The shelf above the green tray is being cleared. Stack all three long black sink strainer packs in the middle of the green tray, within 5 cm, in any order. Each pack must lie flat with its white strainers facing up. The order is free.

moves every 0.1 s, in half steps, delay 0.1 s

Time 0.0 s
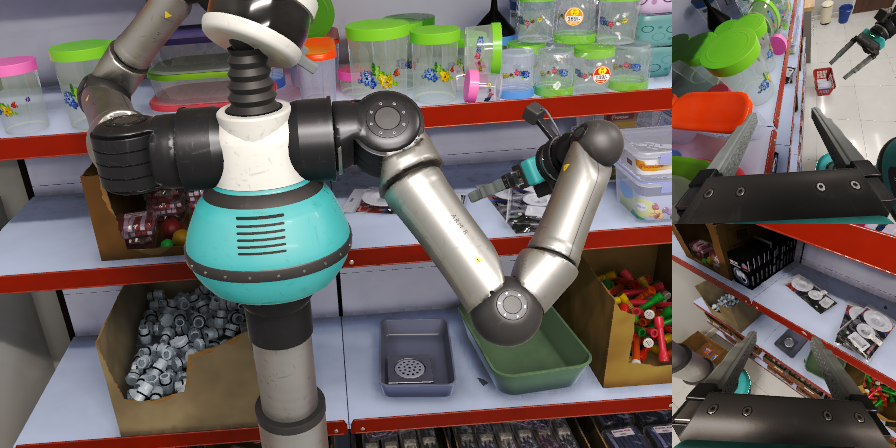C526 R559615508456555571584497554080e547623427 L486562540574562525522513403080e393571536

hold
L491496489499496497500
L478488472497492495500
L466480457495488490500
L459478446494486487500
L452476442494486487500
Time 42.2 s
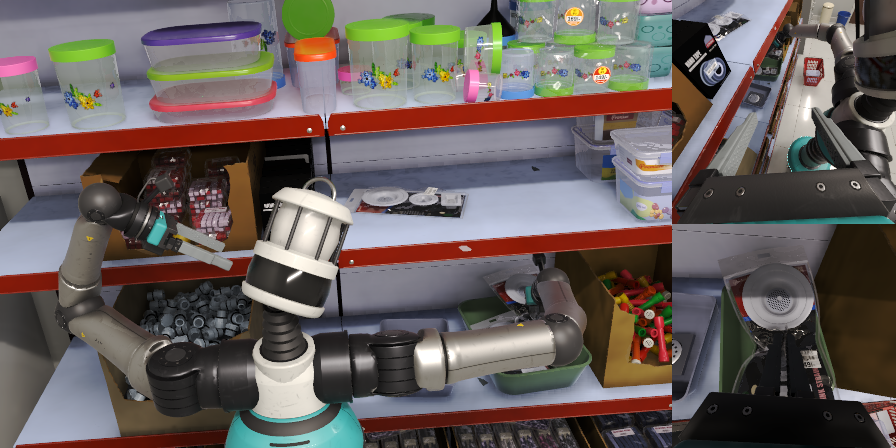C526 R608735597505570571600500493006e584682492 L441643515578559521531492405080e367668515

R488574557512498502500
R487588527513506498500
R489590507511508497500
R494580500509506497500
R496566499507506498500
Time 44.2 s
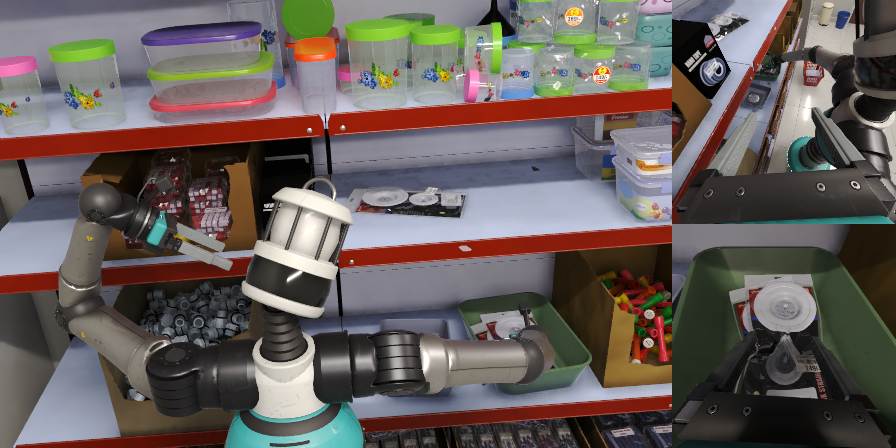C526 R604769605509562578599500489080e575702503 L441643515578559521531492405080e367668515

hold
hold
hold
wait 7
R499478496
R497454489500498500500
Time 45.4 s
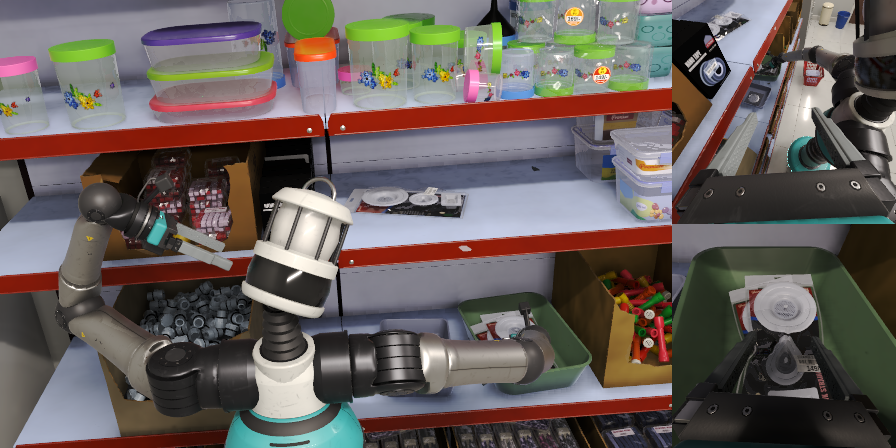C526 R604769605509562578599500489080e575702503 L441643515578559521531492405080e367668515

R495436477500496500500e535432470
R487428468501492498500e535426452
R481420454499490497500
R475418443498486499500
R473416436499484497500
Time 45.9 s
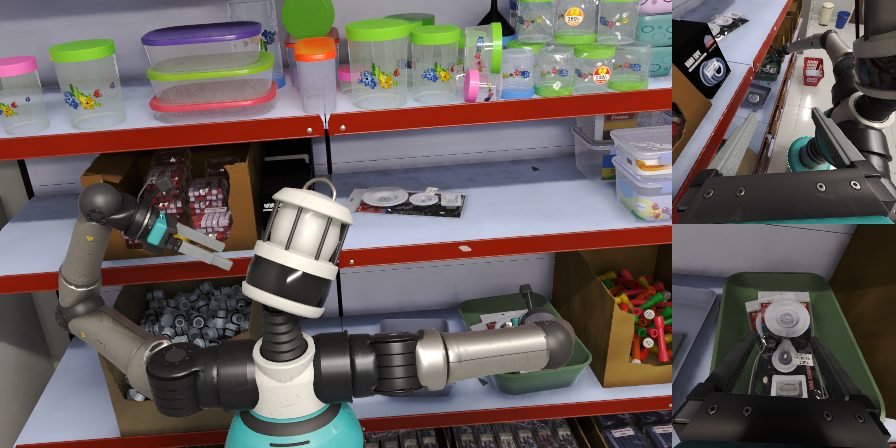C526 R601750596505561579600498495080e583686492 L441643515578559521531492405080e367668515

R469418433499480497500
R466420430499478497500
R464424429499478497500
R463424427499476496500
R463426427499476496500
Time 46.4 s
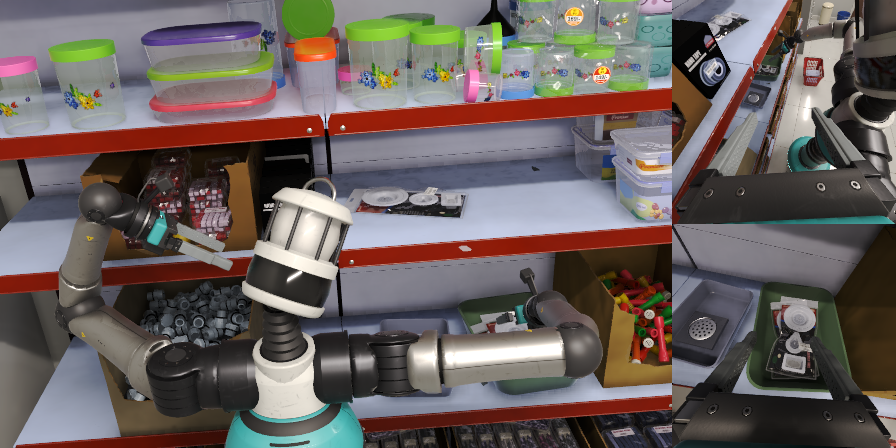C526 R593728577493562578599495513080e586672469 L441643515578559521531492405080e367668515

R462426424499476496500
R462426424501474498500
R463424427501474498500e478502427
R464422429503474497500
R465418434505472497500
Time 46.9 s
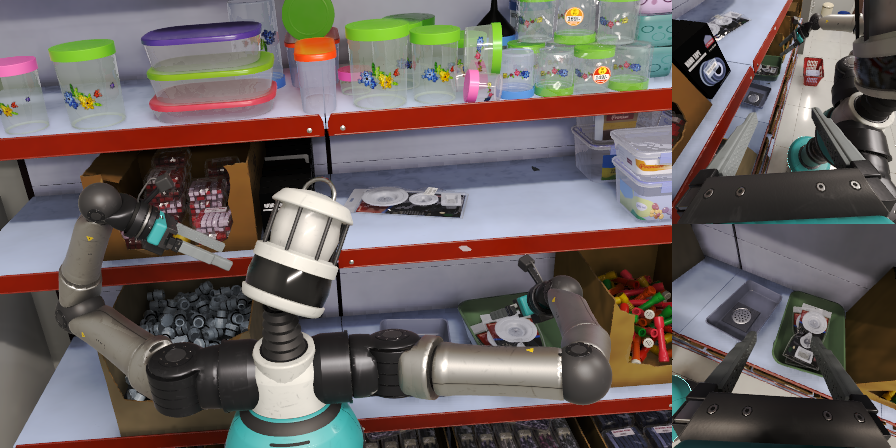C526 R583708556479562575594492534080e581666448 L441643515578559521531492405080e367668515

R464412438506470500500
R464408444508470501500
R464404450510470501500
R464398463513468504500
R465394478516468509500
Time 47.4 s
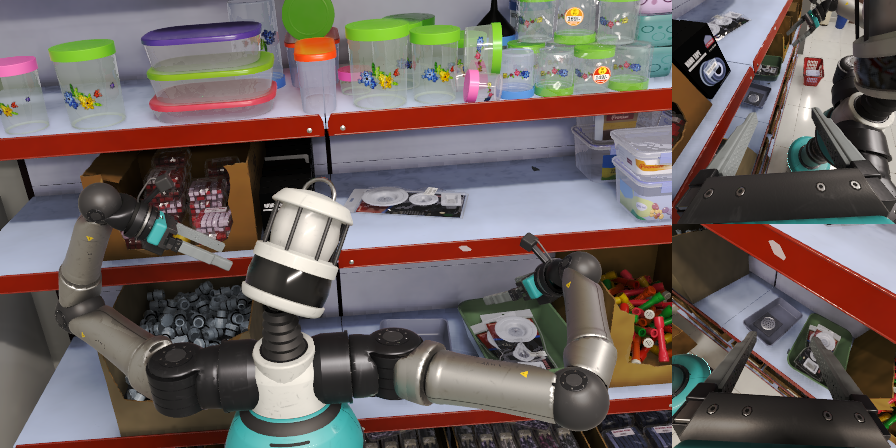C526 R572682540457556571580487558080e577669437 L441643515578559521531492405080e367668515

R463396505515468511500
R458404531513472513500
R453422558507480511500
R453440577503486509500
R455456591499492508500
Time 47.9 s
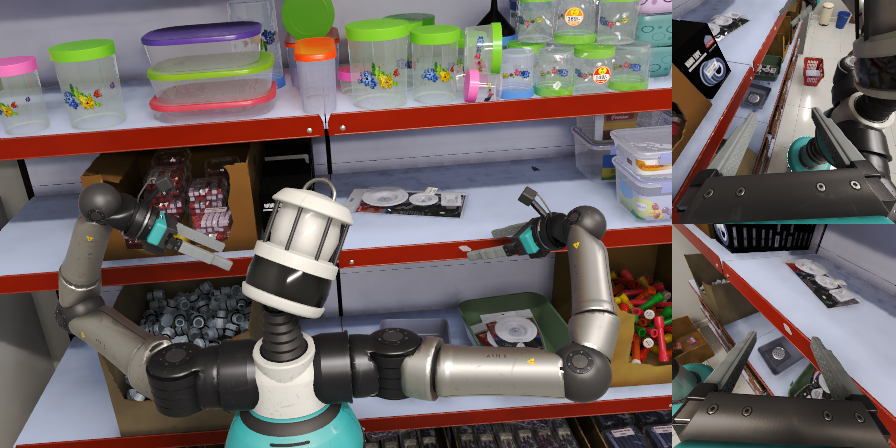C526 R562660547438545565568488573080e583668451 L441643515578559521531492405080e367668515

R458468596496496507500
R459476598492498504500
R461482601493500502500e487526647
R460488603491504501500e473512632
R459490600490506499500
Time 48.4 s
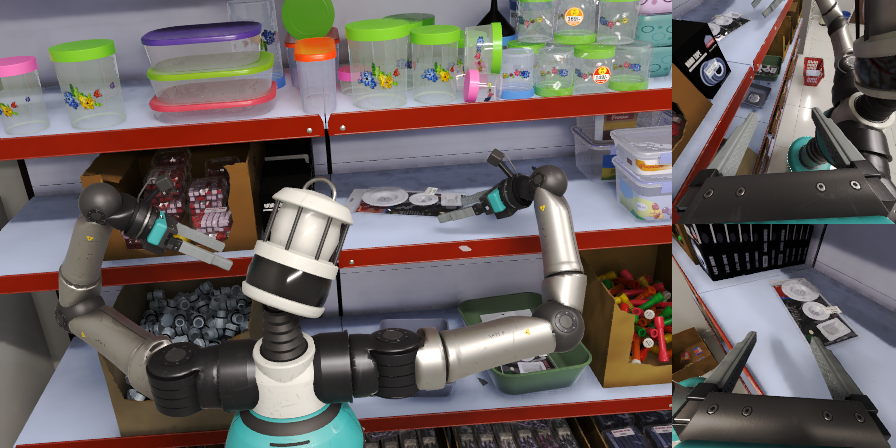C526 R550652576434547559566496575080e583672494 L441643515578559521531492405080e367668515

R460498594491508495500
R466504586490512492500
R472510573490514492500
R479512558490514492500
R489510532
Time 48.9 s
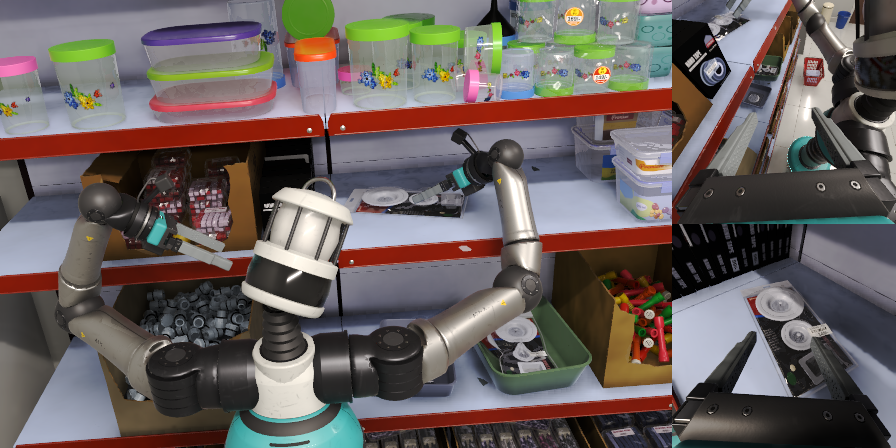C526 R542653596442555560572500570080e574669513 L441643515578559521531492405080e367668515

R497502509499504497500
R500500500
hold
R497502503
R485506520498496499500
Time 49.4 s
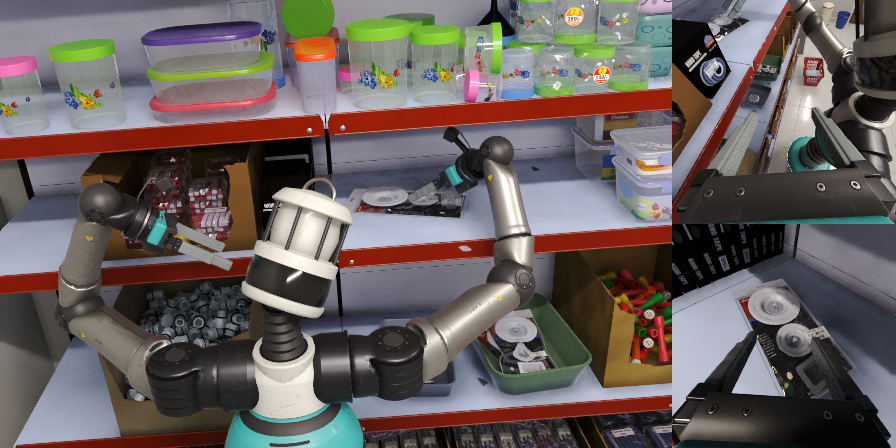C526 R541654599445557561574500567080e572668516 L441643515578559521531492405080e367668515

R470514539495494496500
R465528543496494494500
R471540537497494495500
R484546524
R492542512498498499500
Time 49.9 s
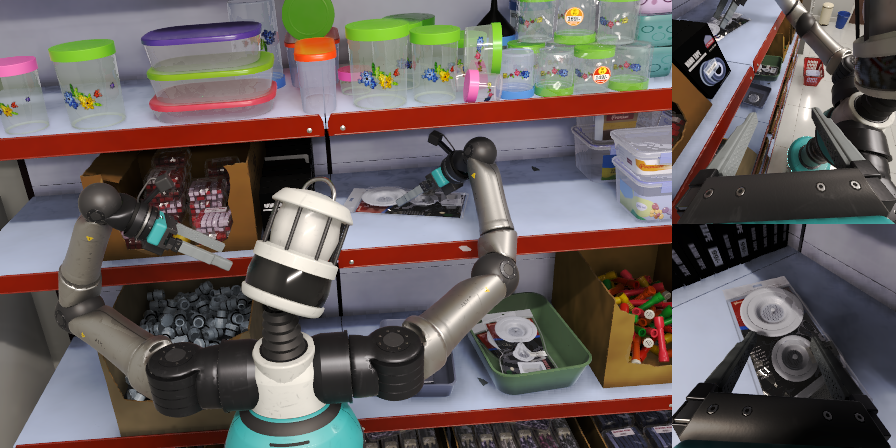C526 R534661608444561556570500571080e566667523 L441643515578559521531492405080e367668515

R496532505
hold
hold
hold
hold
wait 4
